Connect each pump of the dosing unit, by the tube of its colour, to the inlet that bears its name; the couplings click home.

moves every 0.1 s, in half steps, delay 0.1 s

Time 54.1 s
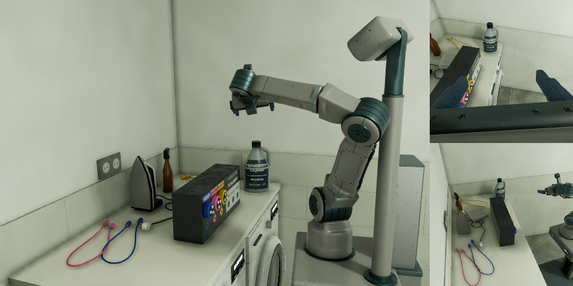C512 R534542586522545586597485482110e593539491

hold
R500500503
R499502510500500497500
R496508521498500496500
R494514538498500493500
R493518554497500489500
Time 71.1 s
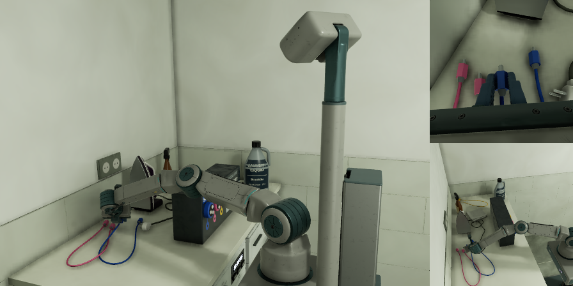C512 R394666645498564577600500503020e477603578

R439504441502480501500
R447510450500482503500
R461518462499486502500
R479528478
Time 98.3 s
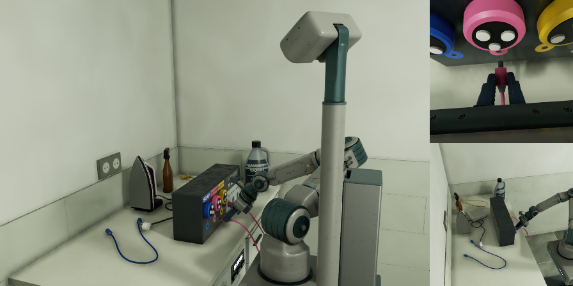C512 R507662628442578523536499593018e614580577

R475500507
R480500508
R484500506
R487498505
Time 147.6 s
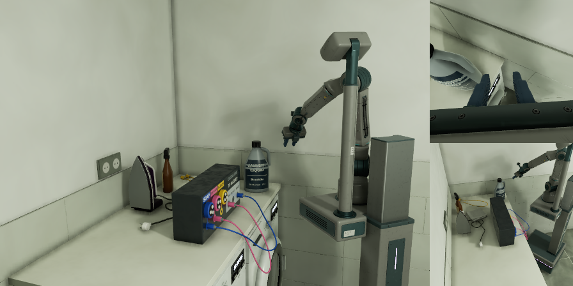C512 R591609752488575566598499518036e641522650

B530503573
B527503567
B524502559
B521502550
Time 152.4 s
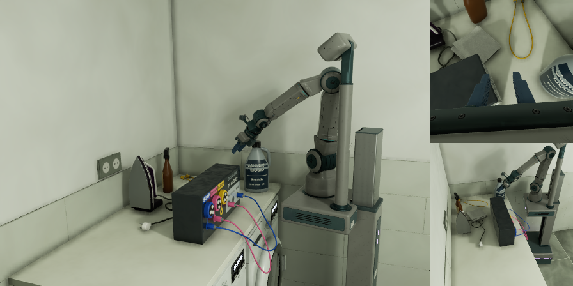C512 R522609722451575545567500574036e623522670

B502501505
B502501505
B502501506
B503501506
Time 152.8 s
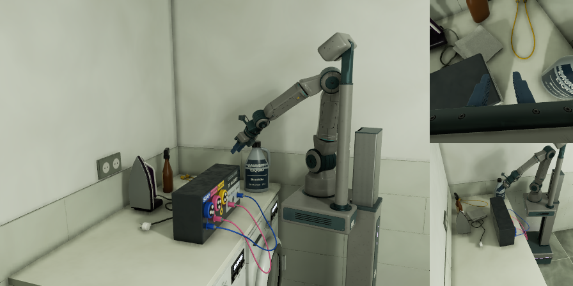C512 R521609720450575544566500575036e623522670

B503501507
B503501506
B503501506
B503501508
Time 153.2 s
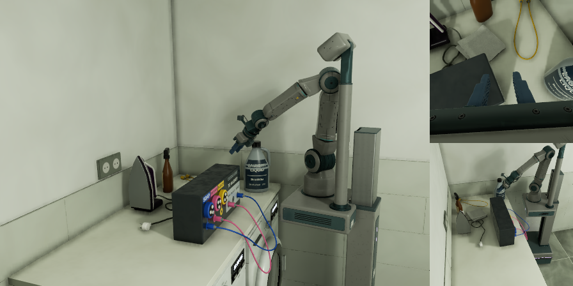C512 R519609719450575543565499576036e622522671

B503501509
B503501509
B504501509
B504501509
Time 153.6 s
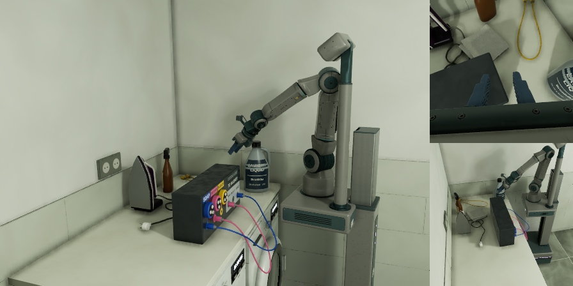C512 R518609717448575542563500578036e622522671

B505501508
B506501509
B506501508
B500500499
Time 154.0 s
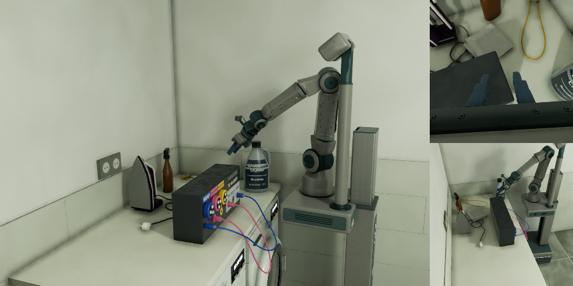C512 R516609714447575541561500580036e621522671

B496503484
B494505475
hold
hold
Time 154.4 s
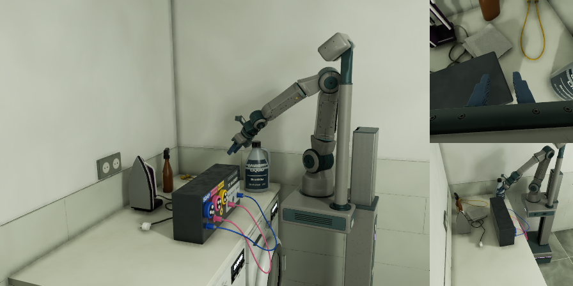C512 R517609716448575542562499578036e621522671

hold
hold
hold
hold
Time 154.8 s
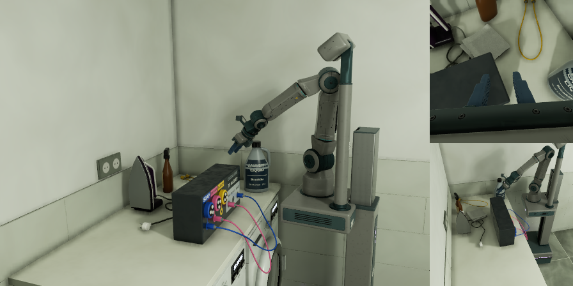C512 R518609717448575542563499578036e622522671

hold
hold
hold
B500500500
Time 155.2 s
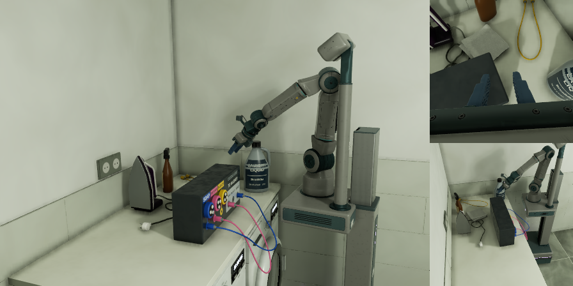C512 R518609717449575542563500578036e622522671

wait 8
B499500498
B498500495
B496500491
B496500491
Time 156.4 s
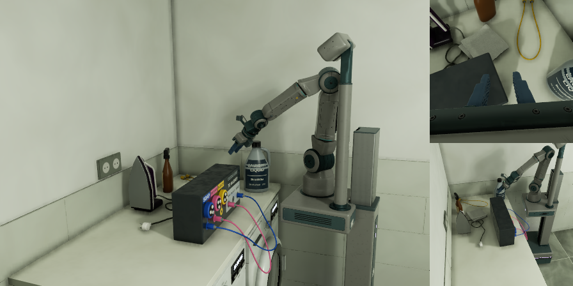C512 R518609718449575543563499577036e622522671

B500500500
hold
R490498499498500501500
R485492503497500502500
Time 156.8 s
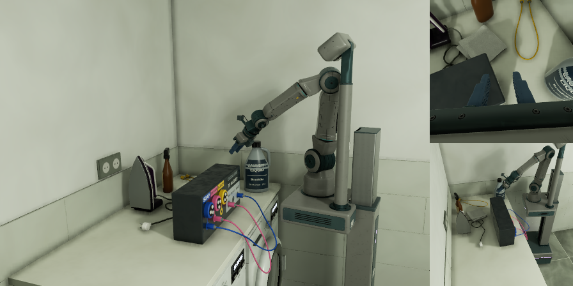C512 R519609719449575543564500577036e622522671

R477486513494500506500
R467482522491502508500
R455478527489504509500
R449474531488504510500
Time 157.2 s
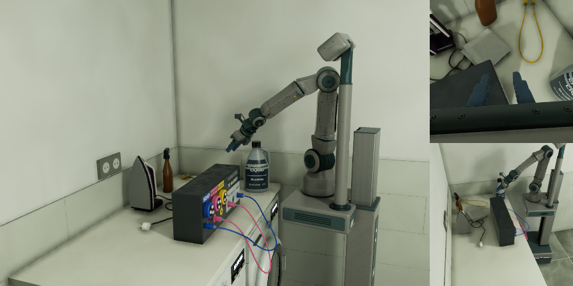C512 R514607721447574540565505576036e620521675

R442474543486504512500
R435478554484506513500
R431482567483508511500
R428488576485508510500e446506588
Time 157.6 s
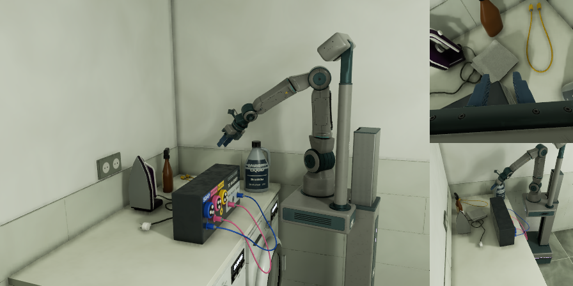C512 R503602729443574535566517573036e613520687

R426496587488510510500e438514584
R423510598489512509500e429522582
R426522610489514509500e422530582
R429536618492516505500e418536580
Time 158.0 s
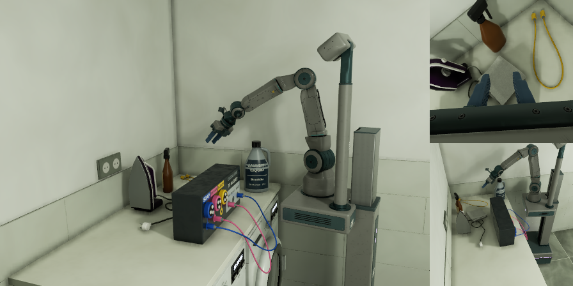C512 R488602746440573533570528566036e601523705

R434550622495516503500e412546574
R437562623498516501500e411554568
R442574624502514499500e408562560
R449582619505514497500e408568553
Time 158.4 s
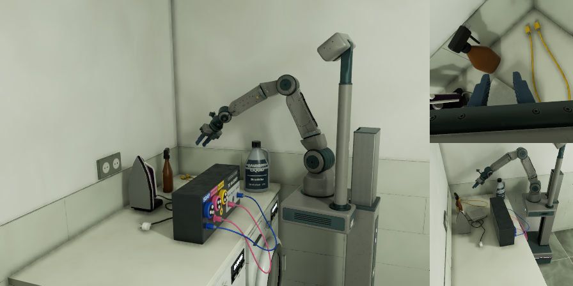C512 R475612770443574536576532557036e584532721

R455588613508512495500e409574543
R460590603510510493500e412578534
R464590595514508493500
R468586586516506492500
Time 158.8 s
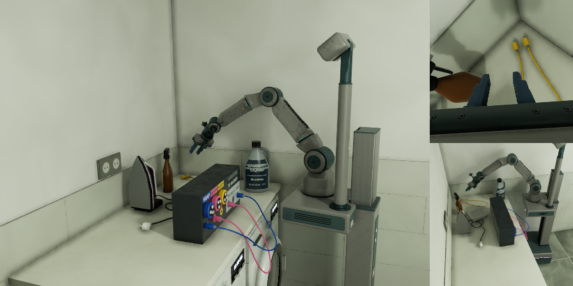C512 R467627791448574542581527552036e566546731

R471582572518504491500
R473574561518502491500e436580504
R475568550518500491500e440576496
R476558540516498492500e449570495
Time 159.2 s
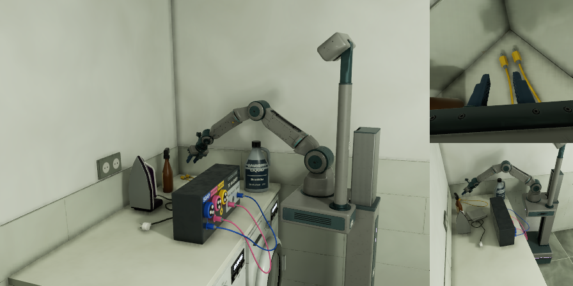C512 R460646809455572553584515552036e551563734

R479552533514496493500e458562494
R480542525514496493500e465556494
R482534516513496494500e471548493
R485526510509498496500
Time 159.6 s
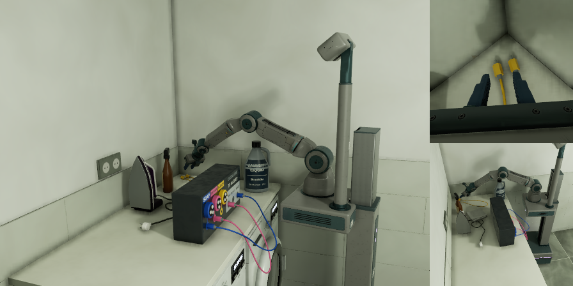C512 R455655815458569558584505554036e543576734

R491518508508498497500
R495512503
hold
hold
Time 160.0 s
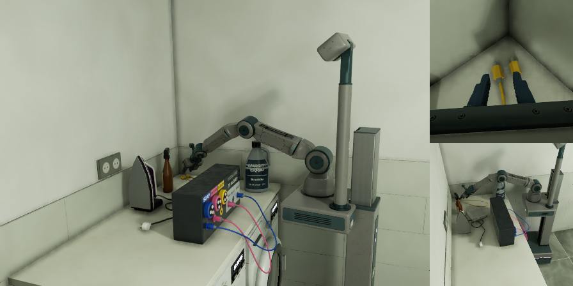C512 R453661817459567562583499556036e539582733

R501500502
hold
hold
R495506503500500500496
R487516506500498500500
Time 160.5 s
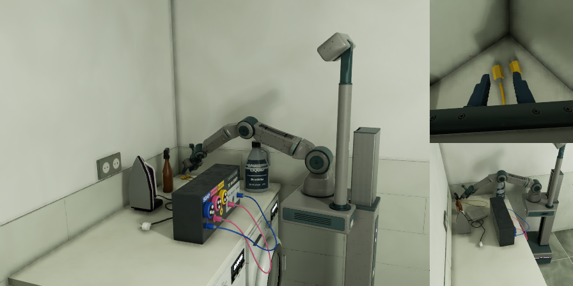C512 R452661817459567562583499556036e539582733

R475530514
R470536520500498500500
R473540520
R482538519500498500500
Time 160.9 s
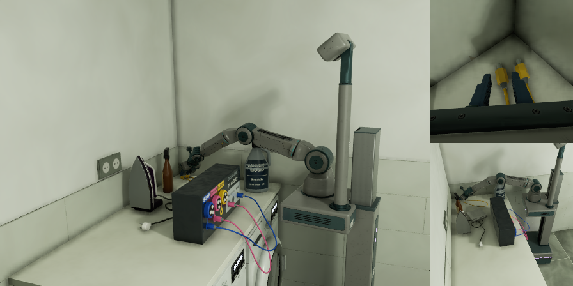C512 R448667820458567562582499557032e538591737

R489532512
R494526509
R495516503
R498510501
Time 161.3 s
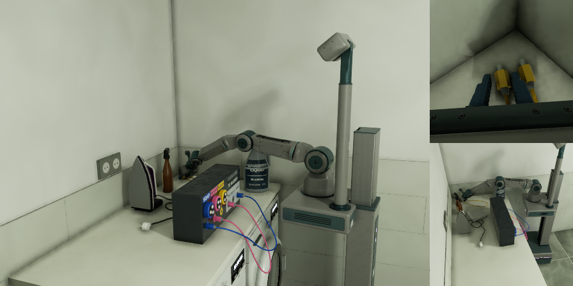C512 R445673822458567561582499557032e538601740

hold
hold
hold
R500508500500500500468
hold
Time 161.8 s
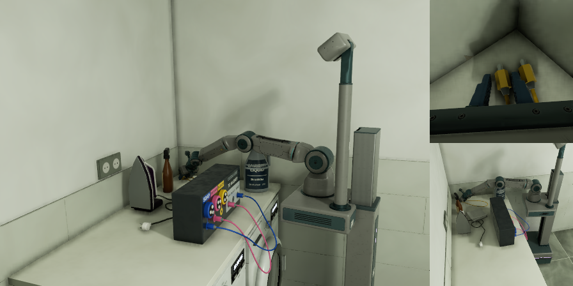C512 R445673822458567562582499557032e538602740

hold
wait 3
R501496497
R503484493
R511462483
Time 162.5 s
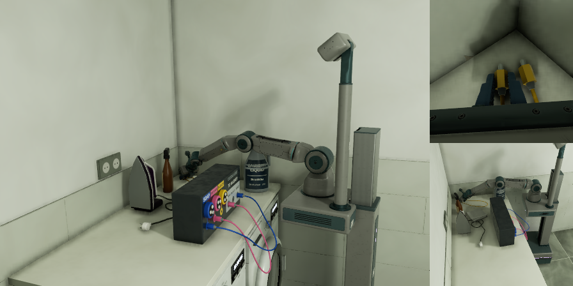C512 R445673822458566562582498557020e538601740

R520442472499500498500
R536440453497498499500
R550448438496498498500
R566458421496498498500
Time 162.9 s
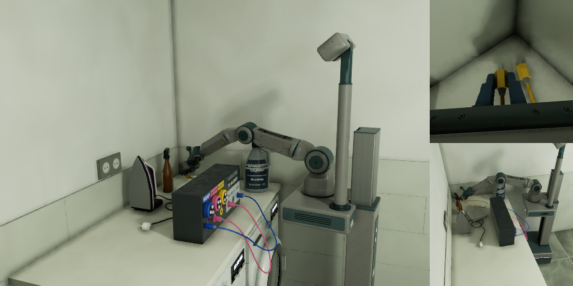C512 R448665819458567561582499558020e539587735

R573466414
R578472411495500496500
R578472411495500496500
R578470411495498496500
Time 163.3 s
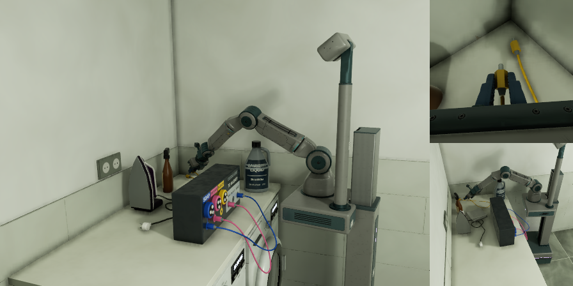C512 R463656801458569559581499559020e542566718

R576472412
R569472416496498498500
R563476425496500498500
R549482447498500497500
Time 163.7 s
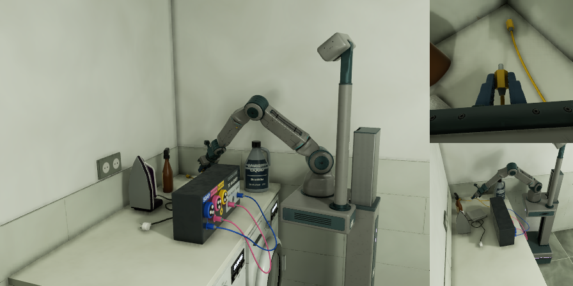C512 R478650783458571557580500560020e547552699

R530490466
R513496484499500498500
hold
R500500500
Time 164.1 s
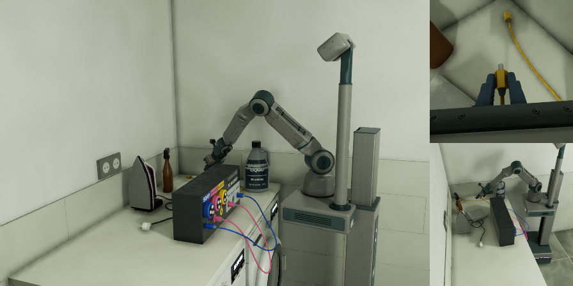C512 R485648775458572556580500560020e552547692

hold
hold
hold
B497500500
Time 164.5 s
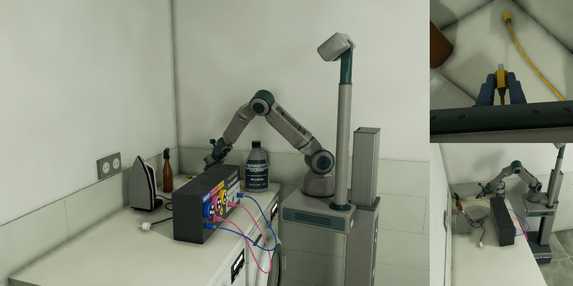C512 R485648775459572556580500560020e552547692

B490500500
B484500500
B486500501
hold
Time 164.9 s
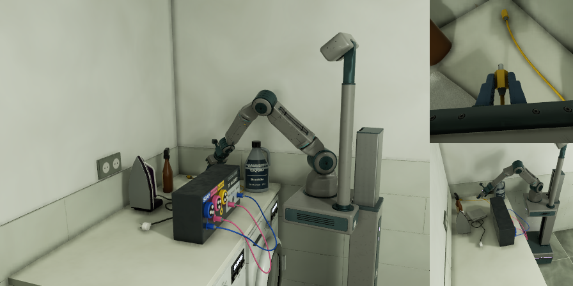C512 R489648773459572556580500560020e555547691

hold
hold
hold
hold
